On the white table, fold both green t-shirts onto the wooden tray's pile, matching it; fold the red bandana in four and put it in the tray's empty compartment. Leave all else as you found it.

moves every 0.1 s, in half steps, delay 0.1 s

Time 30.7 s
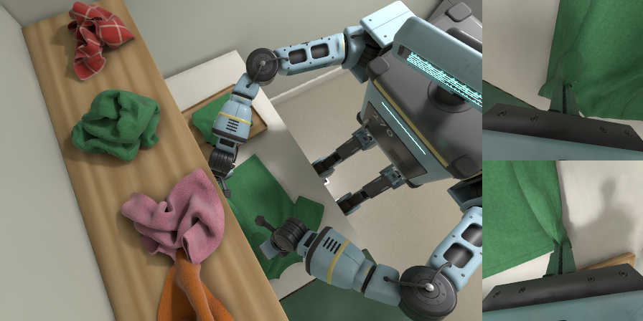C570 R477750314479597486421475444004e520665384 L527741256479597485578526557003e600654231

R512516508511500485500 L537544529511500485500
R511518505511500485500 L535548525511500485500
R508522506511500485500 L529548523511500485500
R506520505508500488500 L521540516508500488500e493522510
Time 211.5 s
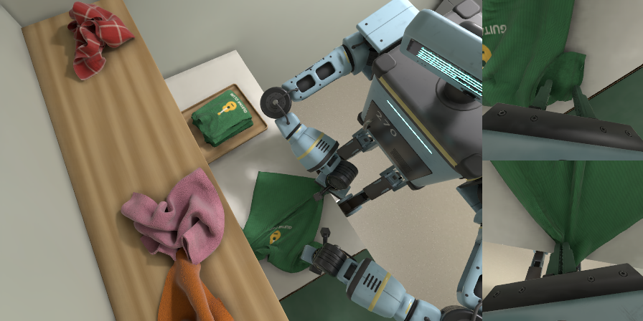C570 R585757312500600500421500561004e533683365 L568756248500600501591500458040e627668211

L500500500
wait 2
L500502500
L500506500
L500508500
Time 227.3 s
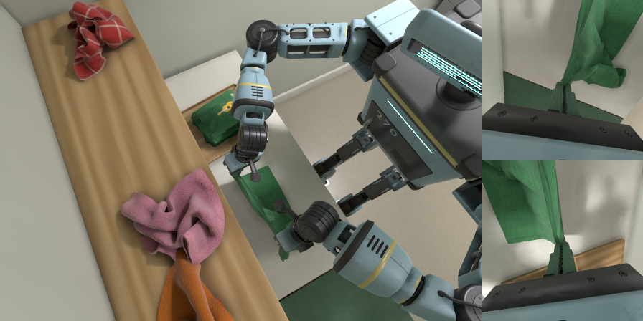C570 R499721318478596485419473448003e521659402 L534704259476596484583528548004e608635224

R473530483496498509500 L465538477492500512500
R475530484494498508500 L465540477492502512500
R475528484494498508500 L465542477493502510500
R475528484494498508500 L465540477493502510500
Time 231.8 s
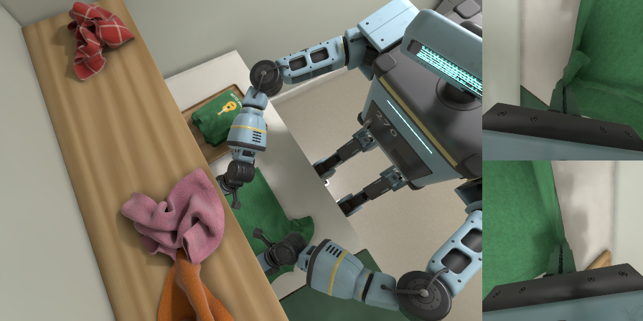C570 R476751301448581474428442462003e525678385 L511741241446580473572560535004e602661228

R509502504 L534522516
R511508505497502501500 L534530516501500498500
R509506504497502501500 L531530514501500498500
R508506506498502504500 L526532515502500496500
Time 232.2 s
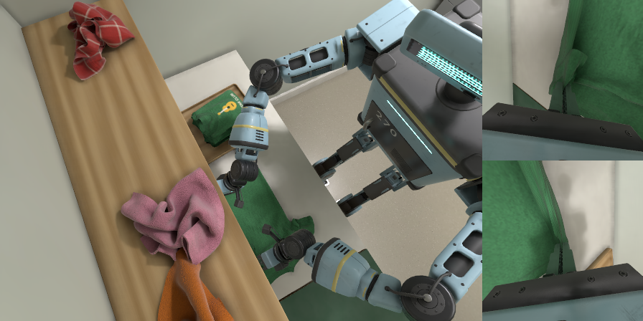C570 R478752302447580473428440464003e525679387 L519746244447581473572559536004e605662226

R510506507 L523528513
R506506505499500502500 L516522508
R504504502499500502500 L510514502
R502502501 L504506502
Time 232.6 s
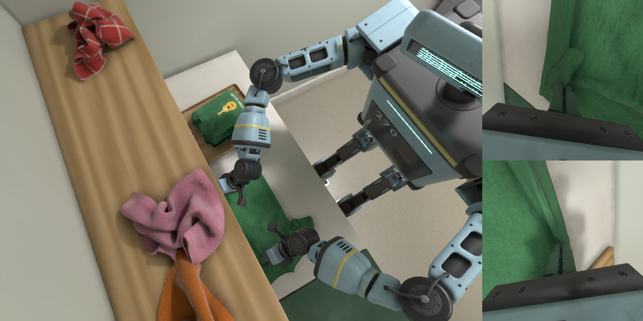C570 R480753303445579473429439465003e526680388 L523752246448582474573558536004e606665225

hold
hold
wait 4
R499500502
hold
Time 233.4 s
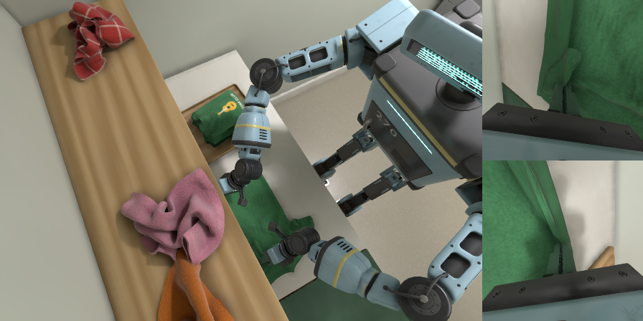C570 R481753303445579472429438465003e526681389 L524753247448582474573558536004e606666226

hold
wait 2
R500500500500500500525 L501500498501500498523
hold
L500500500500500500500
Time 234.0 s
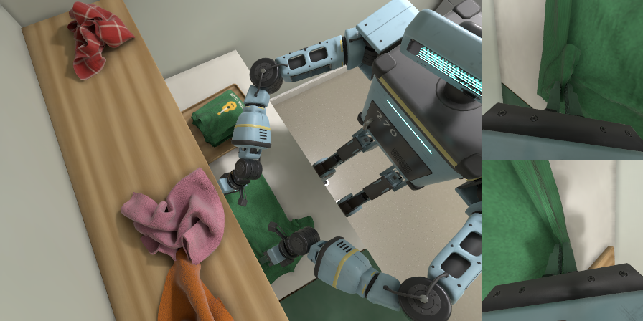C570 R480753304445579472429438465012e526681389 L524753247449582474574557536017e606666225

hold
hold
hold
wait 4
R507484503 L507484503
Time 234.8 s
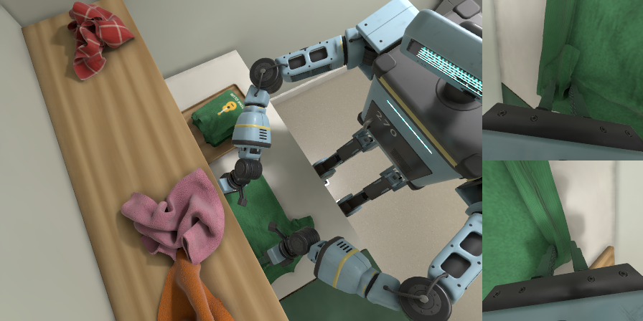C570 R480753304445579472429438465028e526681389 L524753247449582474574557536027e606666225

R518468509 L516466508
R526450515e487470527 L524448511e513462482
R534444518 L533444515e514456480
R537442520503500495500 L536440517503496495500
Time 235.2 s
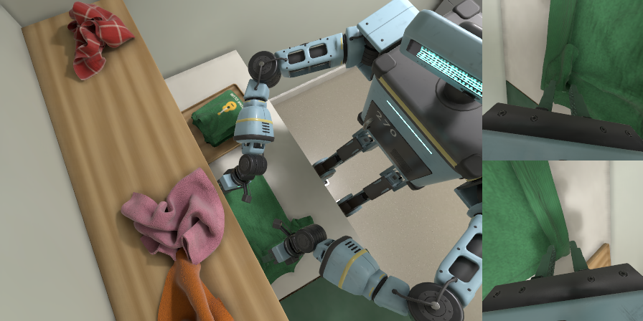C570 R485745306445578472430438465028e524677392 L528745249449582474573557536027e608662223

R541446521506500487500 L542446520507492490500
R542448524509500482500 L543448522511488485500
R545452528513500477500 L544452523516486481500
R543456527515500474500 L542454524517484477500
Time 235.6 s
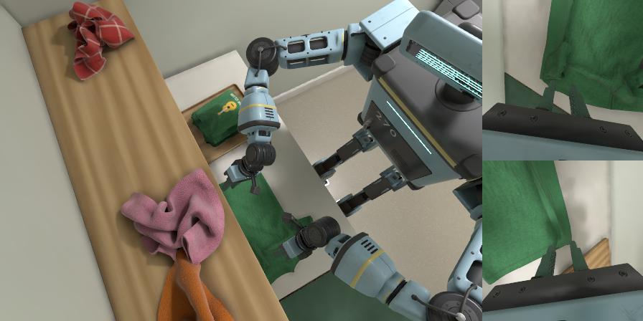C570 R494734311452585476424447463028e522670398 L537733253457587476575549544027e611653219

R540460528515500472500 L542460524517484477500
R538466527514498471500 L539466525517484477500
R539468525514498471500 L538468522517482477500
R538470527515500472500 L540470523518482475500e505482498
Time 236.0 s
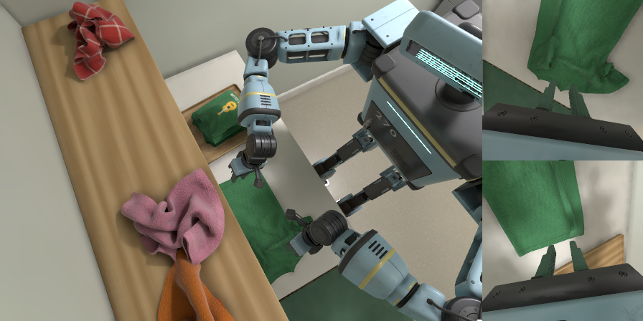C570 R502726317471594485416467458028e521664401 L546725258474595484575530559027e613647218

R538470527515500472500 L540472523517484477500e504480500
R537470529514500471500 L539472525517484477500
R537474529513500473500 L541476526517484477500
R531480523512500479500 L535482521513486482500
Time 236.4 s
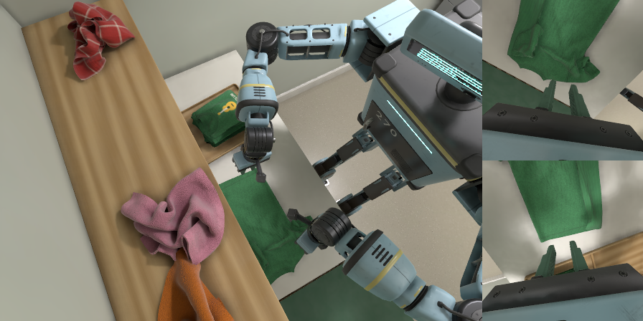C570 R511719323491599495411489456028e521660402 L555719263492600495570509571027e614643218

R523484517509500485500 L524486516508490488500
R514492509 L512494508505496494500
hold
R500500500 L502500501
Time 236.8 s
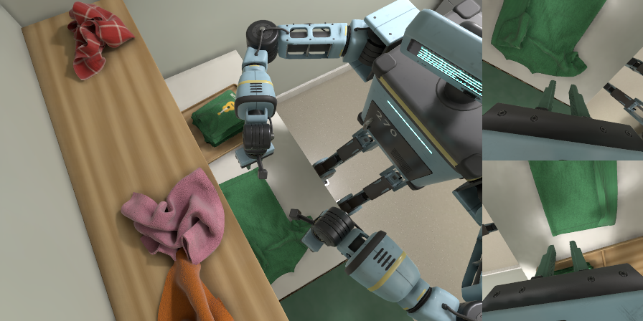C570 R515716326500600500410500456028e521658402 L559716266500600500566500575027e615643217

hold
R500502500500500500510 L496502498500500500506
R502510501 L483508490497504501500
R505520503500498500500 L469516481496508503500
R508528506 L454524472496512505500
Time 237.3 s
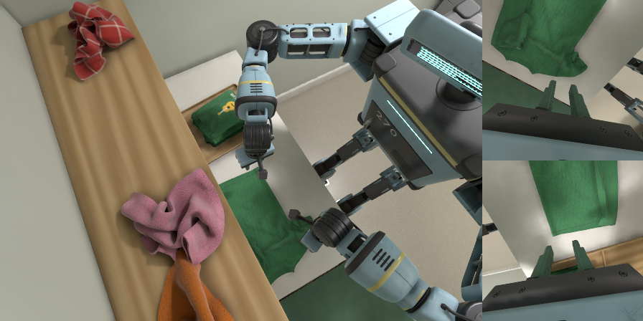C570 R515717326500600500410500456038e521659402 L558717265500600500567501574027e614643217

R510534507500498500500 L444528465497514507500
R511538505500496500500 L441530461497516507500
R511536505e500510504 L439530460495516506500
R513536506498498499500 L438530462495514506500e475516519
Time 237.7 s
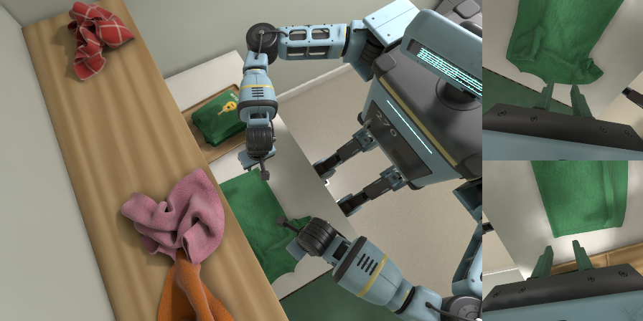C570 R517724327500600500411500454038e521662403 L547723258496600497574505567033e611648220

R511536505498498499500 L438532462495514506500
R511536505500496500500 L438528462494516508500
R511538505 L444532465495516506500
R509528504500498500500 L454524472497512505500
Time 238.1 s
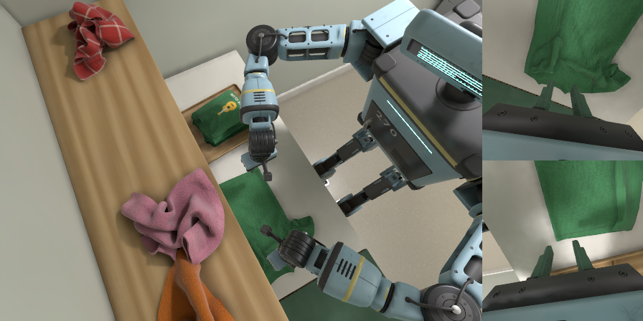C570 R520732328500600500412500452038e522665404 L533729250491599494581511558033e606652224

R506520505 L467516480498508504500
L483506490498504504500
hold
R501500498
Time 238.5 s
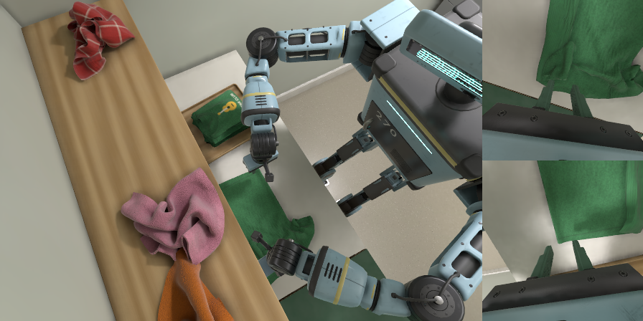C570 R521737329500600500413500451038e522667405 L526733246488599493584514552033e603656227

hold
hold
hold
L498516499502500496497
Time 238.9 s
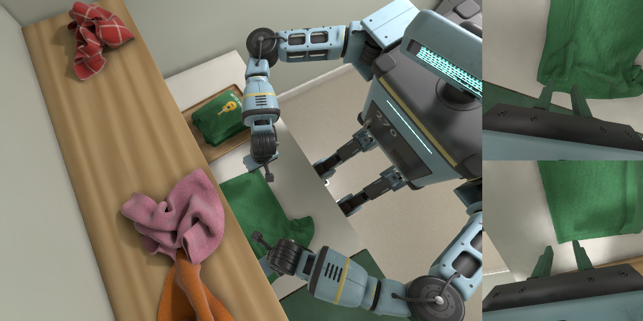C570 R521737329500600500413500451038e522667405 L526733246488599493584514552033e603656227

L494536499503500495500
L488554501504500491500
L485560499505500489500
L485564499507500490500
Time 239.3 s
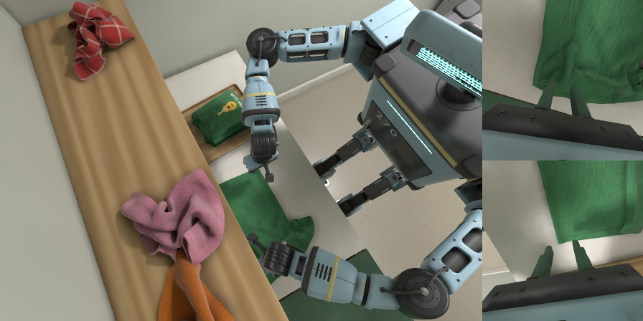C570 R521737329500600500413500451038e522667405 L524741245493600495585508552030e600660231

L487564499506500492500
L490550498503500493500
L494534499503500495500
L496516500
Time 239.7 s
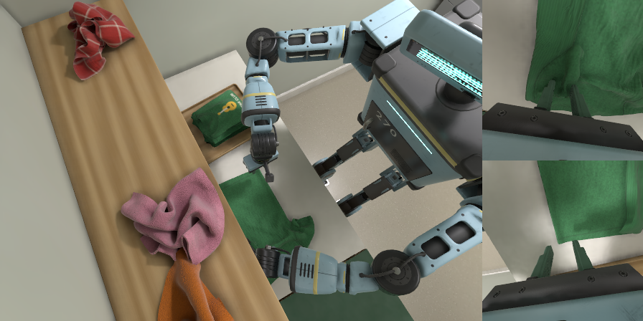C570 R521737329500600500413500451038e522667405 L522753245500600499585501552030e595671241

hold
L498500499
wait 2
L500502500
L500504500
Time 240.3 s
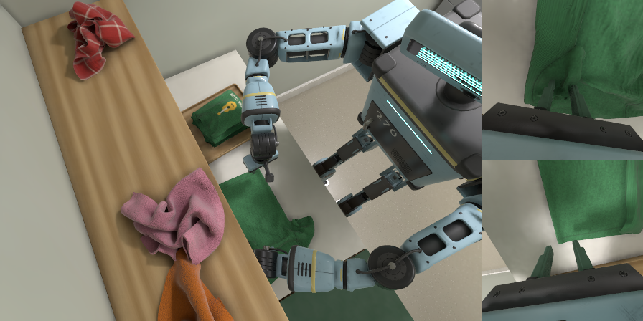C570 R521737329500600500413500451038e522667405 L521754245500600500585500552030e594673243

L500506500
L500506500
L500506500
hold
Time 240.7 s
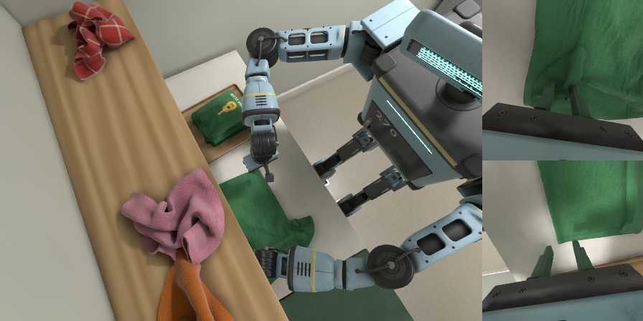C570 R521737329500600500413500451038e522667405 L521755245500600500585500552030e593673244

L500504500
L500504500
hold
hold
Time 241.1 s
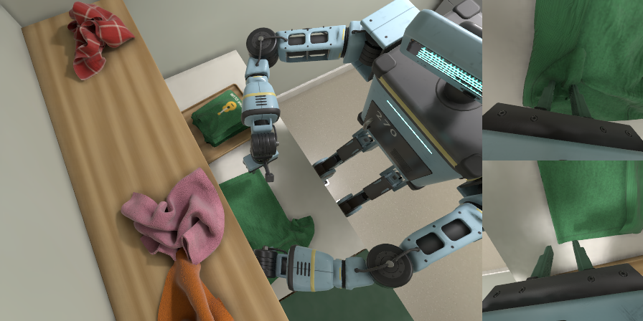C570 R521737329500600500413500451038e522667405 L521756245500600500585500552030e593674244

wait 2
L500502500
L500504500
L500504500
L500504500
hold
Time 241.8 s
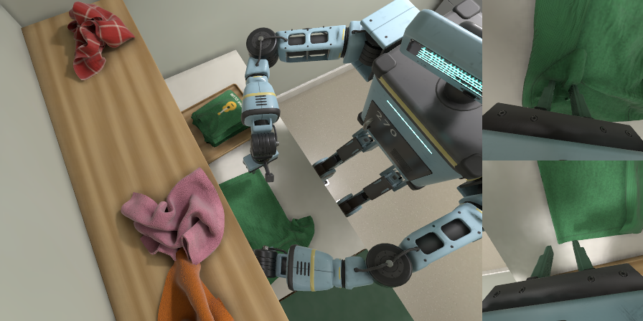C570 R521737329500600500413500451038e522667405 L521757245500600500585500552030e593674245

hold
L500502500
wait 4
L500504500
hold
hold
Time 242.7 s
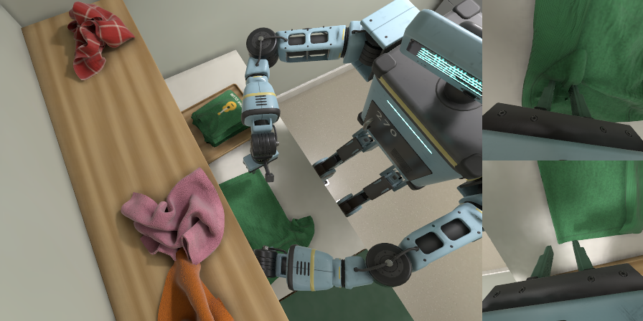C570 R521737329500600500413500451038e522667405 L521757245500600500585500552030e593674245

L500504500
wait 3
L500504500500500500491
hold
L500504500500500500491
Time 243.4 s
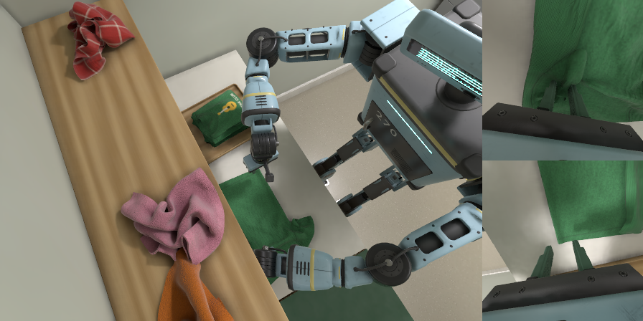C570 R521737329500600500413500451038e522667405 L521757245500600500585500552021e593675245

hold
L500504500500500500493
hold
L500504500500500500496
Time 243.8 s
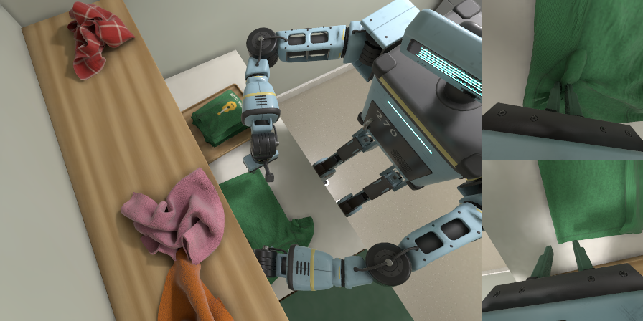C570 R521737329500600500413500451038e522667405 L521757245500600500585500552010e593675245

hold
L501504498500500500497
hold
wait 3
L498506499
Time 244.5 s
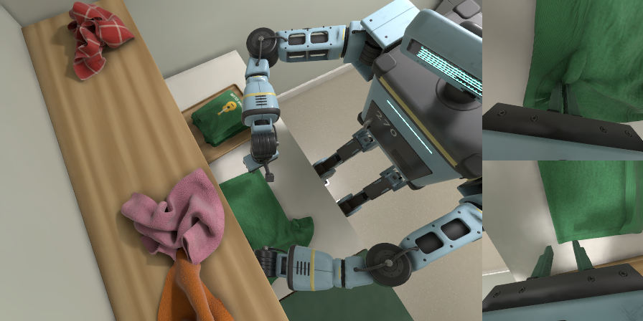C570 R521737329500600500413500451038e522667405 L521757245500600500585500552006e593674245

hold
hold
L500494500
L502488501
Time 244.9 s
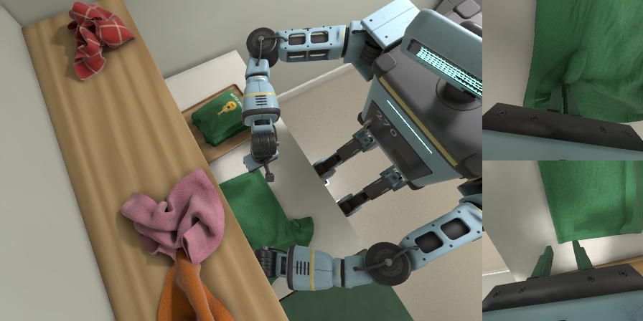C570 R521736329500600500413500451038e522667405 L521757245500600500585500552006e593675245

L504480502
L507478503499500502500
L514482507496500509500
L522494510491500514500
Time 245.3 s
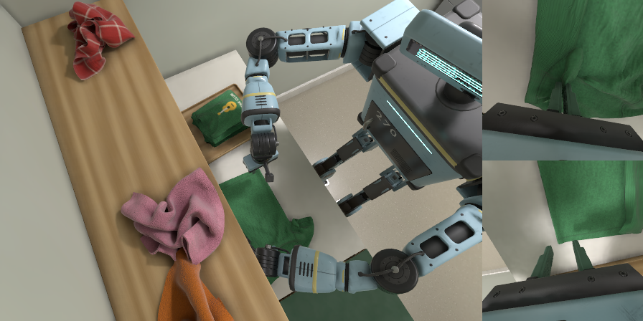C570 R521736329500600500413500451038e522667405 L522753246498600499585502552005e594672241

L524500514491500515500
L522500515493500514500
L519500511495500511500
L514500507497500507500
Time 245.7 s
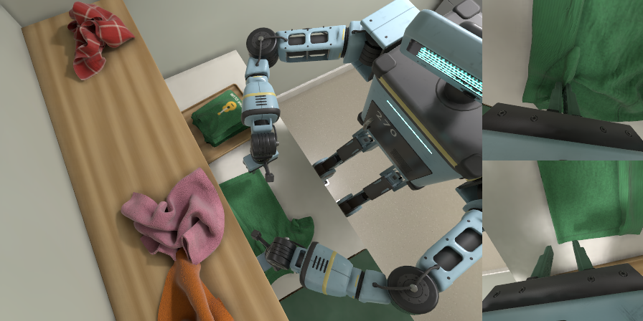C570 R521736329500600500413500451038e522667405 L527753248488599493585513552005e600667232

hold
L502502501
hold
hold
hold
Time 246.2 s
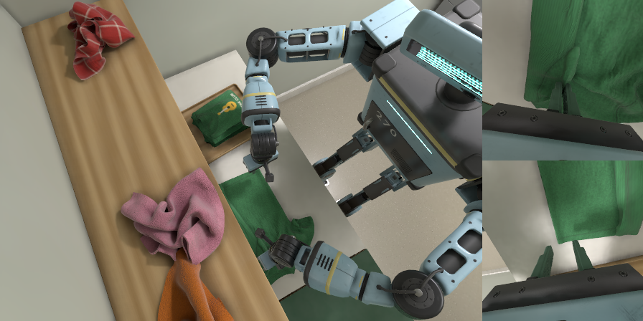C570 R521737329500600500413500451038e522667405 L529753249485599492584517551005e602666230

hold
hold
L501502498
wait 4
L500500500500500500521
hold
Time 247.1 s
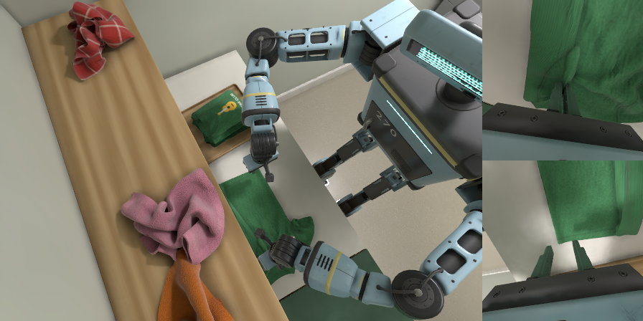C570 R521737329500600500413500451038e522667405 L529753249485599492584517551005e602666230

hold
hold
hold
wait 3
L502478501499500502500
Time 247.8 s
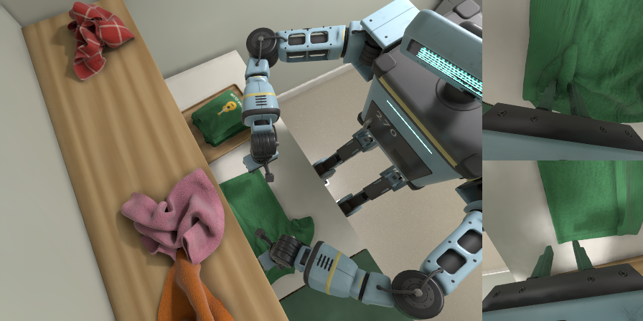C570 R521737329500600500413500451038e522667405 L529753249485599492584517551026e602666230

L505454503
L517436510500498500500
L532434522502494496500
L548442534503490495500
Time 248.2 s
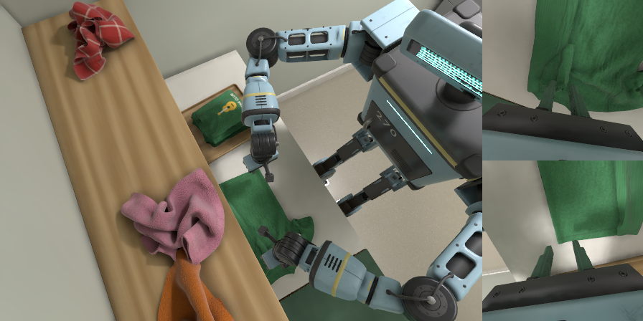C570 R521737329500600500413500451038e522667405 L531743251485598492584517552026e604661227

L562456542506488492500
L570472548507486490500e519474483
L572480549507484490500e516480485
L573490552507486490500e515490487
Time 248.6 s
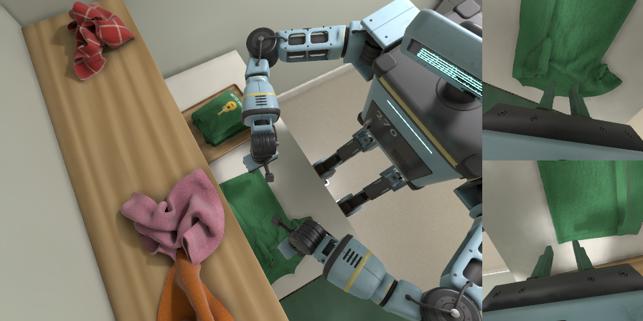C570 R521736329500600500413500451038e522667405 L545735260491599494579511561026e608654222

L575502553508488488500e511500490
L573508552506488492500e507502494
L570516548503490493500
L555516539503494495500
